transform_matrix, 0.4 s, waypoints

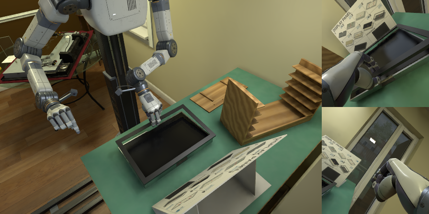R 418 -420 227, 82 7 -57, 57 5 82, 0, tips 21 44 80, 17 48 125, 6 43 74, -10 40 66, -23 39 60. L 444 -114 82, 18 -1 -98, -98 4 -18, 14, tips 14 -33 123, 23 -62 125, 6 -62 125, -10 -43 56, -22 -41 51. Base. Camera 993 -454 763, -60 43 -68, 62 79 -5
right matrix: -0.085 0.567 0.819 0.418 0.996 0.052 0.068 -0.420 -0.004 0.822 -0.569 0.227; gripper: 0.000; thumb: 0.021 0.044 0.080; index: 0.017 0.048 0.125; middle: 0.006 0.043 0.074; ring: -0.010 0.040 0.066; little: -0.023 0.039 0.060
left matrix: -0.042 -0.984 0.175 0.444 -0.999 0.042 -0.006 -0.114 -0.002 -0.175 -0.985 0.082; gripper: 0.014; thumb: 0.014 -0.033 0.123; index: 0.023 -0.062 0.125; middle: 0.006 -0.062 0.125; ring: -0.010 -0.043 0.056; little: -0.022 -0.041 0.051
base: 0.000 0.000 0.000

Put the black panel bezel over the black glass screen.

right matrix: -0.085 0.566 0.820 0.418 0.996 0.052 0.068 -0.420 -0.004 0.822 -0.569 0.227; index: 0.018 0.049 0.124
left matrix: -0.034 -0.984 0.177 0.444 -0.999 0.032 -0.013 -0.114 0.007 -0.177 -0.984 0.080; gripper: 0.000; thumb: 0.017 -0.053 0.116; index: 0.022 -0.051 0.122; middle: 0.005 -0.051 0.120; little: -0.021 -0.041 0.052
